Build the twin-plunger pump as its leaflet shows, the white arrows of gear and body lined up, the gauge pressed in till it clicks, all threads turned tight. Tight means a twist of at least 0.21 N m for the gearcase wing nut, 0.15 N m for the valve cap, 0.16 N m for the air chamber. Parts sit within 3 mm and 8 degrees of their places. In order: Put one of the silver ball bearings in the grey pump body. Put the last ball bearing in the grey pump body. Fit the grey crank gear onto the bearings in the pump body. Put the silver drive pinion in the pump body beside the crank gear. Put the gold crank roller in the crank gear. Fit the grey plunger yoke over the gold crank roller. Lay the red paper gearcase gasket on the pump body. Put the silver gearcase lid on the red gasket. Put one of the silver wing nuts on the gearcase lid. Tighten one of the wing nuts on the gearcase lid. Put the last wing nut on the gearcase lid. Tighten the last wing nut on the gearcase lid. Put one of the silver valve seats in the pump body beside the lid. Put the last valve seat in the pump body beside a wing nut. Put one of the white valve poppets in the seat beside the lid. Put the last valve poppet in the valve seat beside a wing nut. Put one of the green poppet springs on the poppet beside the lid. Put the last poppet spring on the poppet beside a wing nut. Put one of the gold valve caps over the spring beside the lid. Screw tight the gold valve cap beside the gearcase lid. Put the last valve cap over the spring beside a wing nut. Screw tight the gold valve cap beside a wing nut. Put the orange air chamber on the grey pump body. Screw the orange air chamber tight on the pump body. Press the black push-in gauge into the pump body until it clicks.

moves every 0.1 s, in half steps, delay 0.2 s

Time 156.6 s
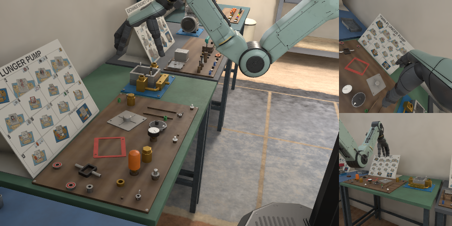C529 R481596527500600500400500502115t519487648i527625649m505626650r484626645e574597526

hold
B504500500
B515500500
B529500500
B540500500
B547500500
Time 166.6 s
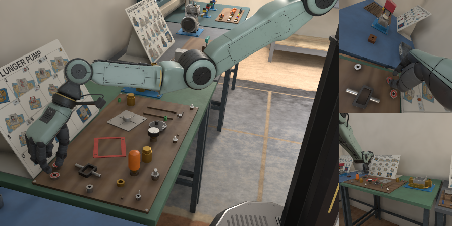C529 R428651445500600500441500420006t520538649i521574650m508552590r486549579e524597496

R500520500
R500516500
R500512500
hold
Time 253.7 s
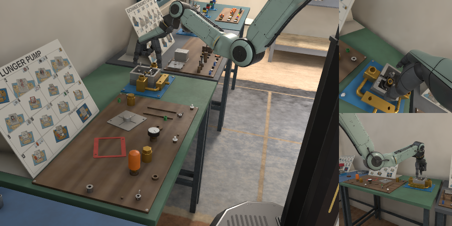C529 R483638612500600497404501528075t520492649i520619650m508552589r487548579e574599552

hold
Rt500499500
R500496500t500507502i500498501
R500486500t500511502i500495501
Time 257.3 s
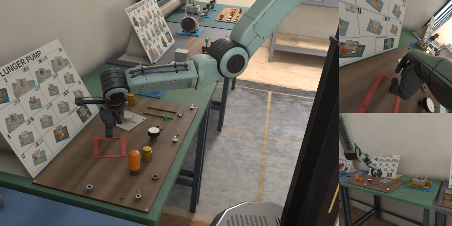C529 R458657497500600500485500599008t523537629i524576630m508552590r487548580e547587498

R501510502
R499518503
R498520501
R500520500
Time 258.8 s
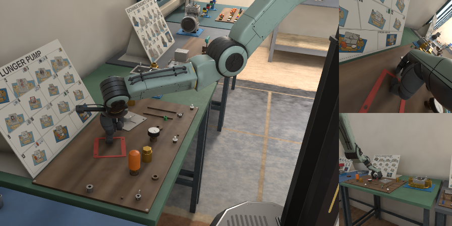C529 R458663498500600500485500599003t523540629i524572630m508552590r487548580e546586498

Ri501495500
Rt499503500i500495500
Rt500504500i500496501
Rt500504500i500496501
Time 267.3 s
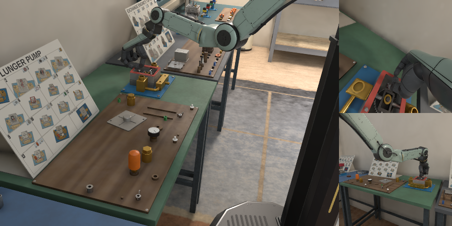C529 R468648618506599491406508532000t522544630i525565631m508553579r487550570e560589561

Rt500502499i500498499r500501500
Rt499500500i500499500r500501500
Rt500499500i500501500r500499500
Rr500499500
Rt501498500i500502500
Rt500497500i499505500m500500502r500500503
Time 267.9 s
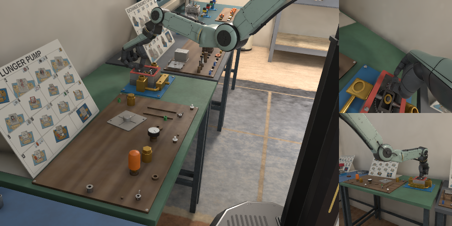C529 R468648618506599491406508532000t522543630i525566631m508553579r487550570e560589561

Rt500494500i499508500m500499506r500499506
Rt500495499i499508499m500500507r500499507
Rt500497499m500500507r500499506
Ri500502500m500500505r500500504
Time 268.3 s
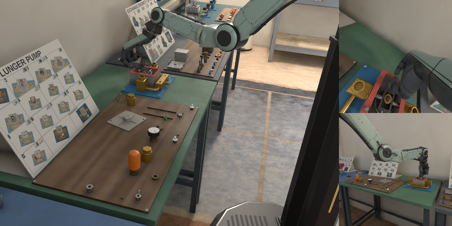C529 R468648618506599491406508532004t522539629i524572631m508552582r487549574e560589561

R500492500m500500503
R500476500m500500502
R500466500r500500501
R500462500t500501500
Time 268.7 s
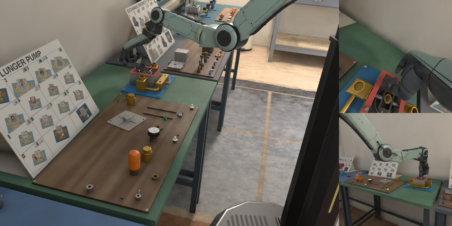C529 R468648618506599491406508532008t522537629i524575631m508552588r487548579e560589561

R500472500
R500488500
R500498500
hold
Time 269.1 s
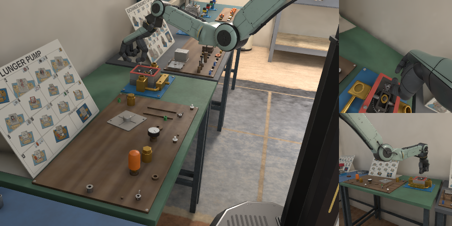C529 R468640618506599492406508532007t522538629i524575631m508552589r487548580e560589561

hold
Rt500499501i499501502
Rt500492509i497511512
Rt500473520i496530519
Rt500462519i497542515
Rt501462510i499535505
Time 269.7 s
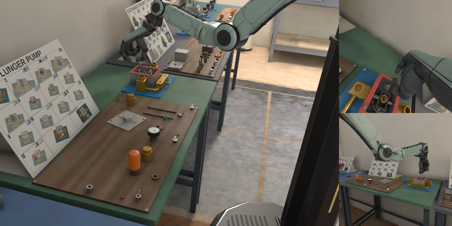C529 R468640618506599491406508532015t522533634i522582639m508552589r487548580e560589562

Rt498474500i501516499
Rt497487497i500506498
Ri500503499
hold
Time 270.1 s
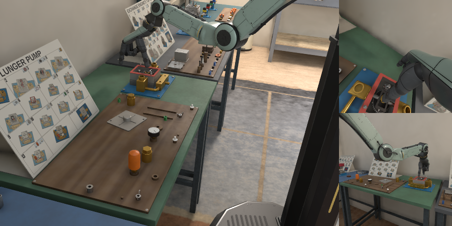C529 R468640618506599491406508532078t522490649i520622649m508552589r487548580e560589562

Rt500501500i500499500
R500492500t500508502i500495501
R500480500t500512502i500492501
R500472487t500513501i500493499
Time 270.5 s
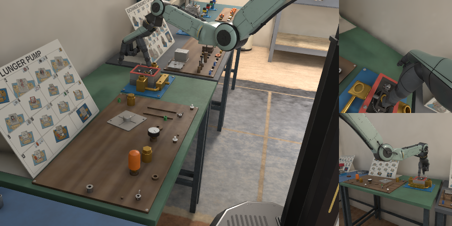C529 R468640618506599491406508532079t520488647i520620650m508552589r487548580e560589562

R501472470t500511500i500496498
R502482448500496500500t500509500
R500492432501492502500t500509500i500497499
R501504418503488501500t500510500i500494500
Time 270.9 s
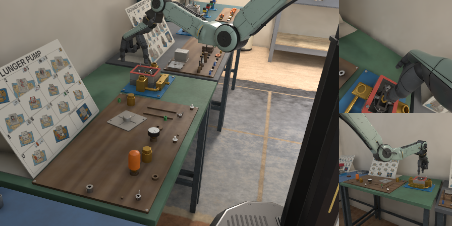C529 R468635614505600492406508532058t520503649i520609650m508552589r487548580e561591558

R502508409502484499500t500509499i500490500
R502512403501482502500t500509500i500489500
R501514401501480502500t500509500i500489500
R502514399503478501500t500509500i500489500
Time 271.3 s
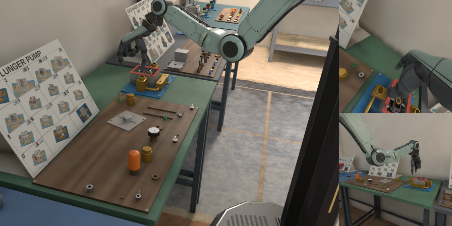C529 R469635595505600494403506522043t520515649i520601650m508552589r487548580e566597548

R501514399501478504500t500509500i500489500
R502514399501476504500t500500499i500497500
R503514401501476504500t500504499i500495499m500500497r500500497
R503514401501478502500t500499500i500499500m499500500r500500501
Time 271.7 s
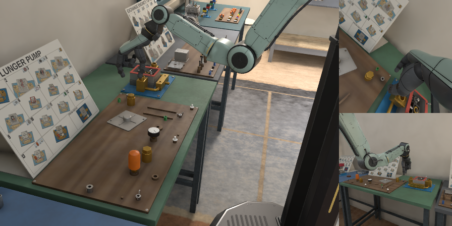C529 R469639573504600497400504506026t520525649i520588650m508552589r487548580e572602538

R503516401501478502500t500503500i500497500r500500501
R502514403501480504500t500500501i500500501m500500502
R503516405499482503500t500505499i500495499m500500498r500500498
R502518414499486503500t500501500i500499500m500501501r500500499
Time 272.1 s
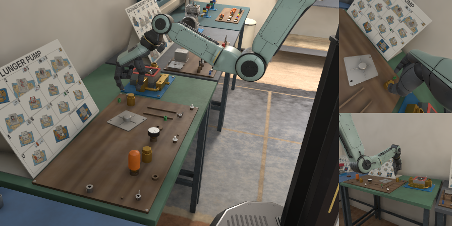C529 R470642551502600500401502489024t520526648i520586650m508552589r487548580e577605530

R502518426499488503500t500503500i500496500m500501500
R502520442t500499501i500501501m500500502r500500501
R500524455t500502500i500497500m500500501
R501526470500498500500t500499500i500502500
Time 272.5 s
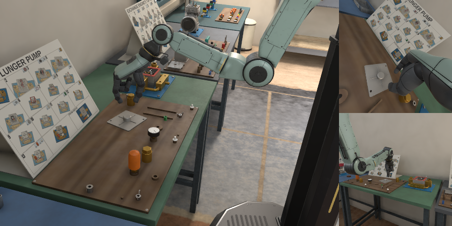C529 R470645535500600500402500480021t520528648i520584650m508552589r487548579e580606527

R501524485
R500516496i499502500
hold
hold
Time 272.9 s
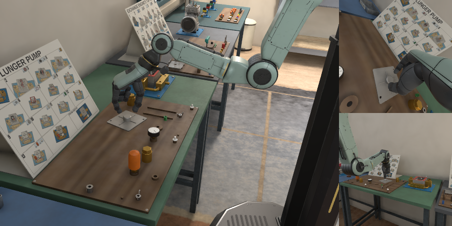C529 R470651527500600501402500478022t520528649i520585650m508552590r487548579e582607525

hold
R500508500
R500516500
R500520500498500501500
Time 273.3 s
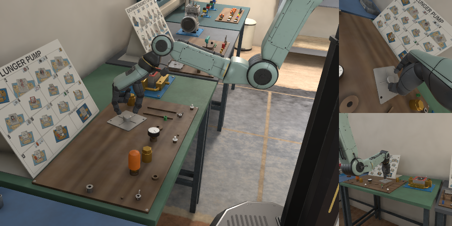C529 R470651528500600500402500478022t520528649i520585650m508552590r487548579e582607525

R500518500
R500516500
R500512500
hold
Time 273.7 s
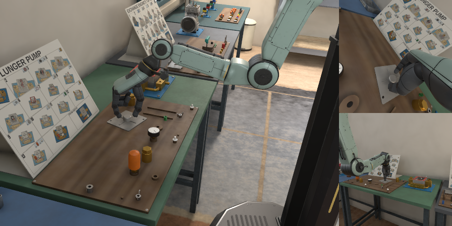C529 R470655528500600500402500478022t520528649i520585650m508552590r487548579e583607525

hold
hold
R500500500t500503500i501496500
Rt500505500i501495500
Ri501494500
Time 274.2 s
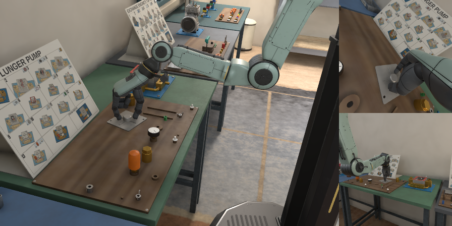C529 R470656528500600500402500478022t520528649i520585650m508552590r487548579e583607525

Rt500504500i500495500
Rt500504500i500495500
Ri500494500
Rt500505499i501493498m500500499r500500499
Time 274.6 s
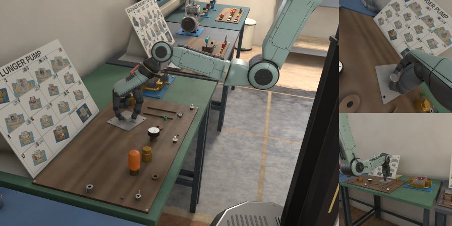C529 R470656528500600500402500478014t520533649i521579650m508552590r487548579e583607525

Rt501512497i502487496m500500496r500500497
Rt501519494i503482493r500500496
Rm500500496
Rt501519494i503481494m500500496r500500497
Rt502519495m500500496r500500497
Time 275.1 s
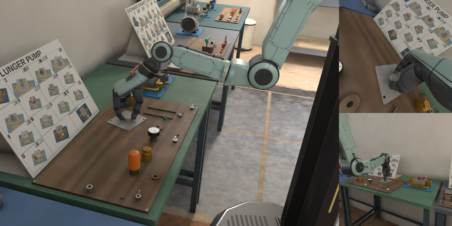C529 R470657528500600500402500478011t520534648i521576650m508553586r487548576e583607525

R500496500m500500496r500500497
R500490500m500500496r500501497
R500482500m500500496r500501497
R500476500
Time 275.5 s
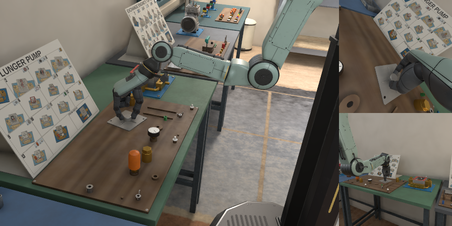C529 R470656528500600500402500478011t519534648i521576650m508553581r487549572e583607525

R500478500m500501497r500501497
R500488500
hold
Rm500500499r500502499
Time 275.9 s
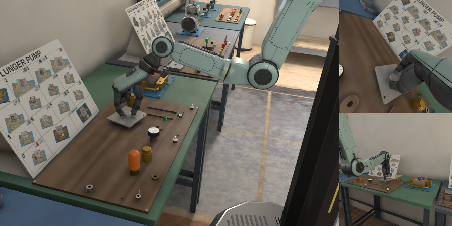C529 R470652528500600500402500478012t519534648i521576650m508553577r487550569e582607525

hold
R500490500500502500500
R501476504
R503464514500508500500
R504458528500520500500
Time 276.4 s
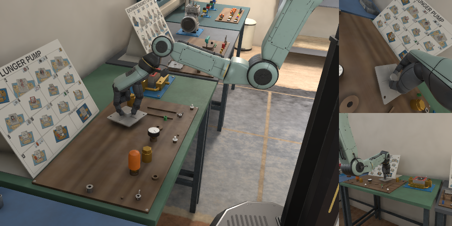C529 R470651528500600500402500479012t519534648i521576650m508554576r487552568e582607525

R506458545500532500500
R507464559500544500500
R509472569500552500500
R508480572502556499500
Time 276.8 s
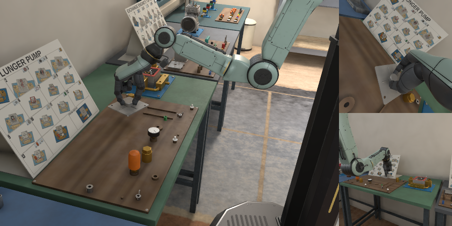C529 R471642535499600499400499497012t519534648i521576650m508554576r487552568e583607525

R509482574502560499500
R509486574502562499500
R509488574502562499500
R509488574502560499500
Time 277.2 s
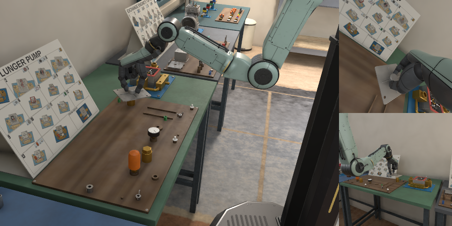C529 R473638551499600499408500540012t519534648i521576650m508554576r487552568e583607526

R511488579502560499500
R510486590502562499500
R511484598502552499500
R513482608501532497500
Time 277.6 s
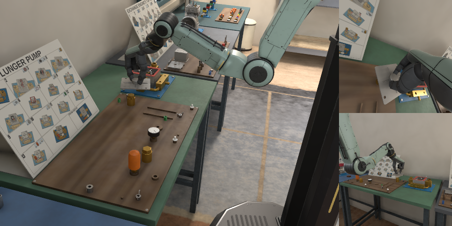C529 R475635568499600500436500577012t519534648i521576650m508554576r487552568e577605528

R514482612501516497500
R516482611
R515486603
R512492594
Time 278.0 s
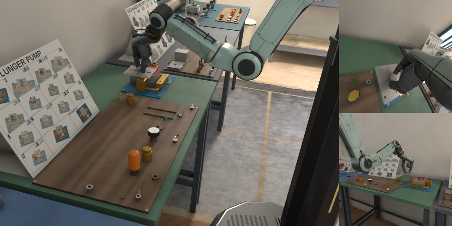C529 R478632592500600500454500589012t519534648i521576650m508554576r487552568e571602537

R511500579
R508510561
R505520541
R502524516501500502500
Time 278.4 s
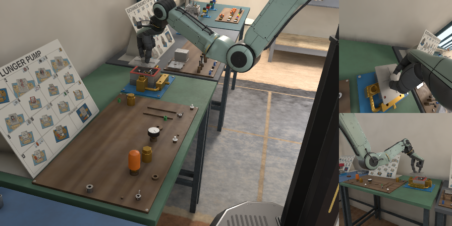C529 R481631610500600500454500589012t519534648i521576650m508554576r487552568e569600543

R501520502
hold
hold
hold
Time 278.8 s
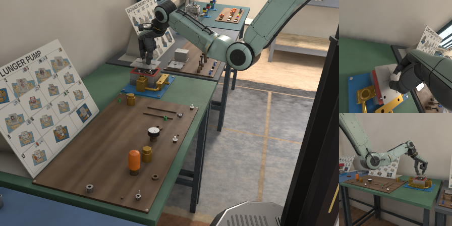C529 R481636615500600500454500589012t519534648i521576650m508554576r487552568e569600545

hold
R500500500
R500502500
R500504500t504519495
R500506500
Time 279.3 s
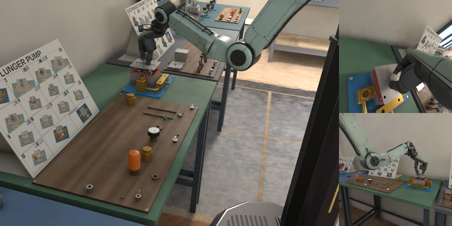C529 R481636615499600500454500589012t519534648i521576650m508554576r487552568e570600545

R499506498
R499504498
R500504500
R502504499
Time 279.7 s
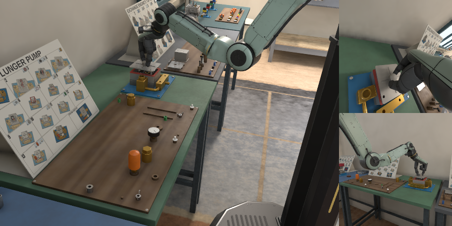C529 R481637615499600500454500589012t521534649i521576650m508554576r487552568e570600544

R502504499
R502508499t501519494
R502510499
R500498500
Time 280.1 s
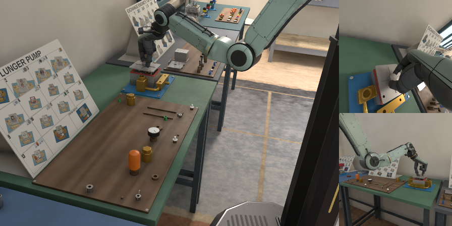C529 R481638615499600500454500589011t521535648i521577650m508554576r487552568e570600544

hold
hold
hold
hold
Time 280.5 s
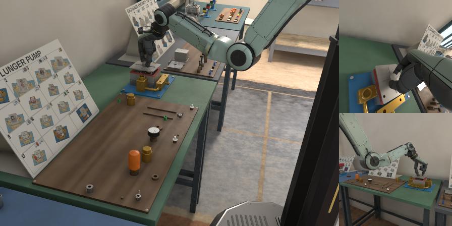C529 R481638615500600500454500589011t521535648i521577650m508554576r487552568e570600545

hold
R500500500
R502500499504498500500
R506500498506496500500
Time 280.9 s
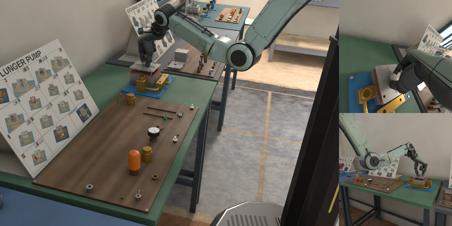C529 R481638615499600500454500589011t521535648i521577650m508554576r487552568e570600544

R504500499504496500500
R502502499
R500504500
R500508500t501517495
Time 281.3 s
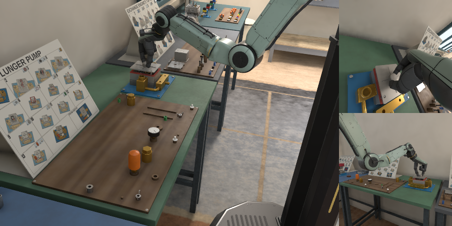C529 R482638615499600503452497587011t520535648i521577650m508554576r487552568e571601543

R500510500
R500510500
R500510500
R500510500
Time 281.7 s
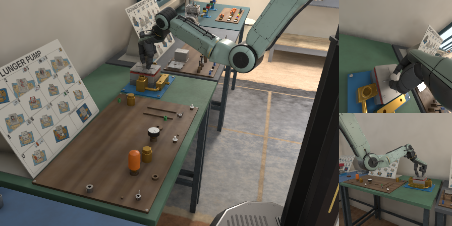C529 R482641615499600503452497587011t520535648i521577650m508554576r487552568e572601543

R500506500
hold
hold
Rt501511497i502487496
Rt500503499i500497499
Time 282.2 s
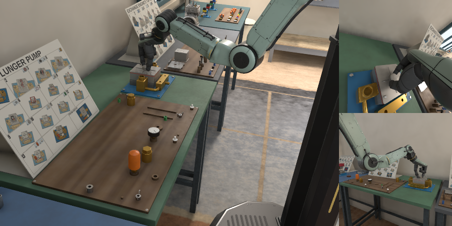C529 R482642615499600503452497587014t520533648i521579650m508554576r487552568e572601543

Rt500499500i500501500
hold
Rt500499500i500501500
R500502500
Rt500496500i499503500
Rt500494500i499505499m500499505r500498504
Rt500493501m500498508r500497507
Rt500493501i500502500m500499510r500497508
R502496499m500500508r500499507
R501482497t499495500m500500503r500499505
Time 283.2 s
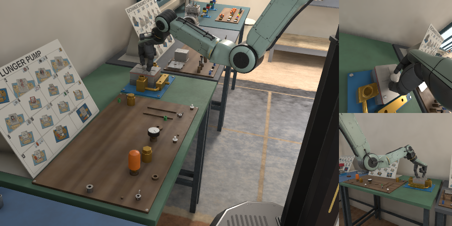C529 R482642615499600503452497587020t520529648i520584650m508552580r487550571e572601543

R500466494t499500500m500500503
R500454477t500503500r500500502
R500452455
R502464426
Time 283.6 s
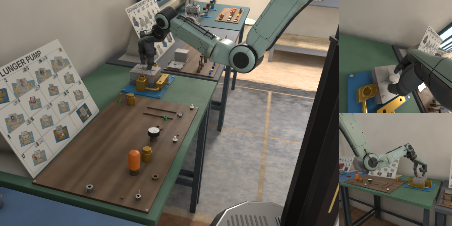C529 R482637614499600503452497588024t519525649i520584650m508552588r487548579e572601542

R504478402m500501501
R505492387
R504500381
R503504377
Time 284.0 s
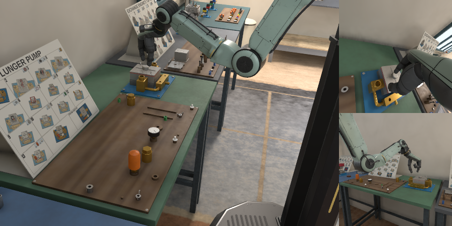C529 R482630596499600504452496588022t520528649i520584650m508552589r487549580e575604534

R503506377
R503506377
R505506376
R505506376
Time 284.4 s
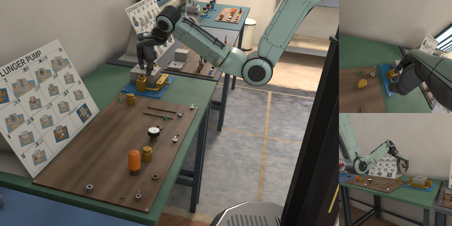C529 R483630570499600504452496588022t520527649i520584650m508553590r487549580e581607525

R505506378499496498500
R503504377497486499500
R503504377497472499500
R504506379497454497500
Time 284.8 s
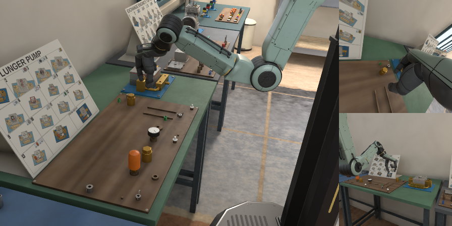C529 R484631546499600504451496587022t520527649i520584650m508553590r487549580e583607520

R505506383497442497500
R504504392497436499500
R505504400497434499500
R503504405496434500500
